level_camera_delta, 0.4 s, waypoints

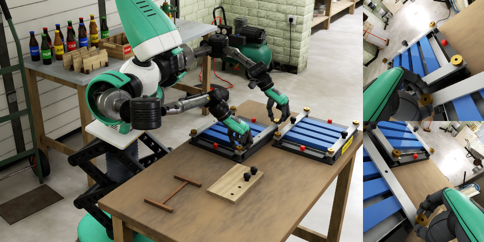R 212 876 1513, 1 100 0, 97 -1 -22, 16, tips 15 32 124, 24 63 125, 6 65 125, -10 42 56, -22 41 51. L 392 875 1733, 0 100 0, -87 1 49, 17, tips 15 -31 124, 24 -62 125, 6 -63 124, -10 -43 55, -22 -41 51. Base. Camera 940, 0 45 89, 100 0 0

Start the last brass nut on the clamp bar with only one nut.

R500500501500585500485t503518494i498489497m500490496r500500500l500500500 L501500500500585499485t502483495i498509497m500508497r500501501l500500500 B500500500
